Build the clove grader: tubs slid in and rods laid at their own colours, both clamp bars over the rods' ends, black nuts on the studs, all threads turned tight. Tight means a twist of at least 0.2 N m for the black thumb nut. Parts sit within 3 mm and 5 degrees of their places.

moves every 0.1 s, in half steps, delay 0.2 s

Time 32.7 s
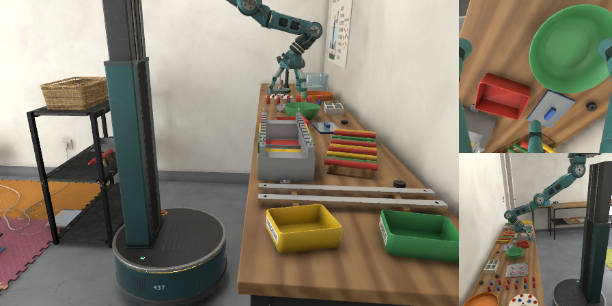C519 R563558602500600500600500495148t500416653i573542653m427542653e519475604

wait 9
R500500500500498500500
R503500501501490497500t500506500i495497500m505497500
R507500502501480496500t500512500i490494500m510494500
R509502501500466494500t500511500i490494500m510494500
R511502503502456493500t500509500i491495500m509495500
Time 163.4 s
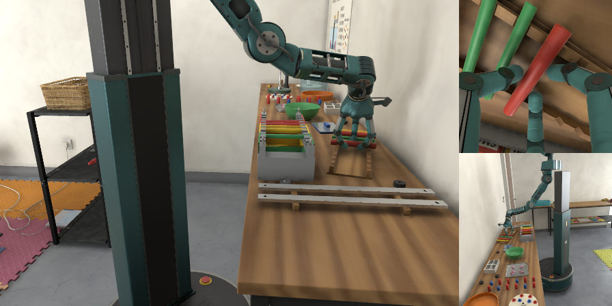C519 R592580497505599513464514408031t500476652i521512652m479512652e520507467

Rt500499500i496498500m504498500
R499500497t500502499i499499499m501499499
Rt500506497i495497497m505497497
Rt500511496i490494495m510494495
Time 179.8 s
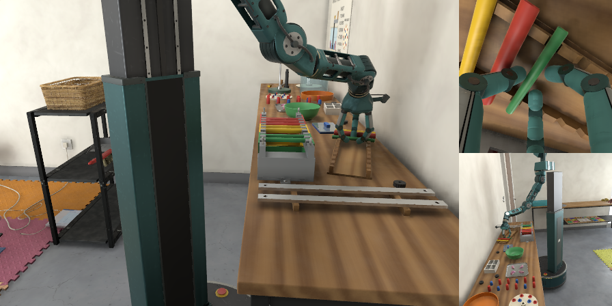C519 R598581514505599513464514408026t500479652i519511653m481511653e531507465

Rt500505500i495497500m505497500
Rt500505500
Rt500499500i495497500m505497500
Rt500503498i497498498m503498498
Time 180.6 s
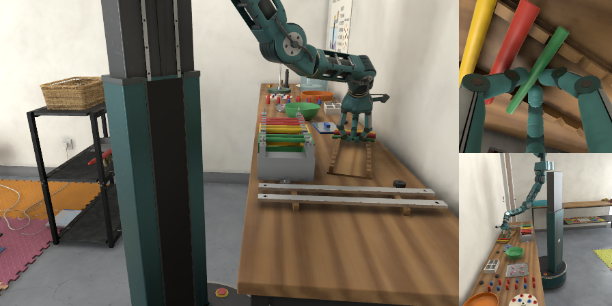C519 R598581514505599513464514408010t500482652i510506650m490506650e531507465

R498482499
R496464495
R475454479498498499500
R452452459497494501500
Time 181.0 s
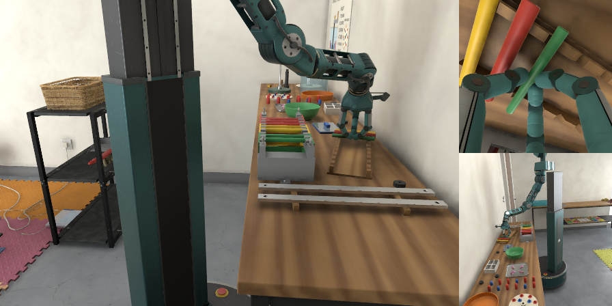C519 R597576513505599513464514408007t500482652i508504649m493504649e529509464

R430454440496492502500
R420456430496490502500
R417458428495490502500
R417460428494490503500
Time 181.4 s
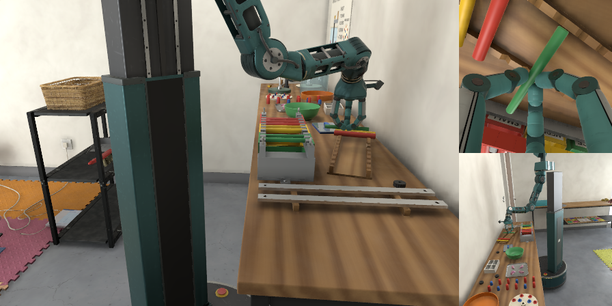C519 R585568502504599511469512406007t500482652i508504649m493504649e515518456

R415470427494490503500
R413480426494490503500
R410490424494490503500
R411498422494488503500
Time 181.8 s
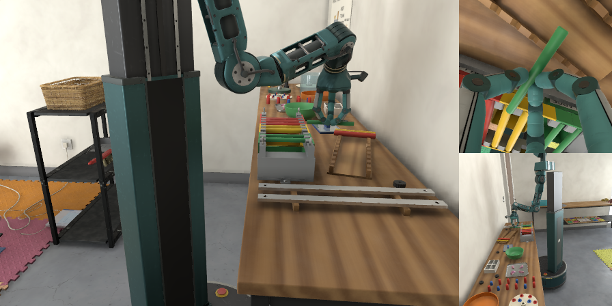C519 R567561486503600507476507403007t500482652i507504649m493504649e500523449

R411500422494488503500
R412500425495490502500
R416502429495490502500
R425502437495490502500
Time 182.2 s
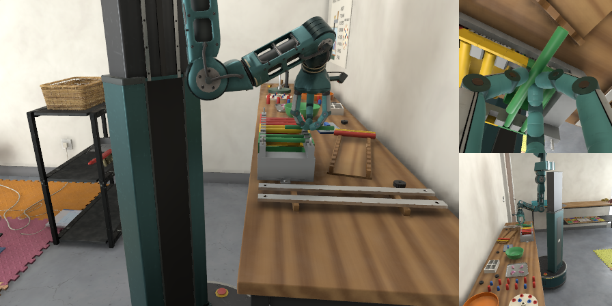C519 R548560469501600503483503402007t500482652i507504649m493504649e482524444

R444502452496492502500
R461502467496494502500
R482502483
hold
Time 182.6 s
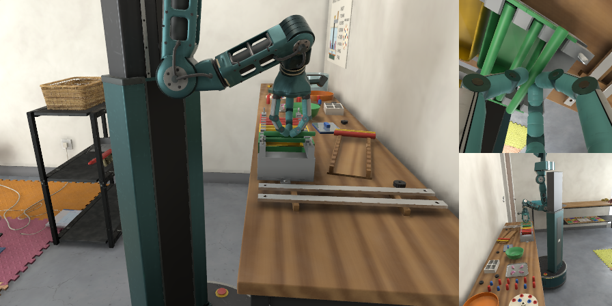C519 R535560458501600501489501401007t500482652i507504649m493504649e470523446

R501500498
hold
R500502500
R500512500
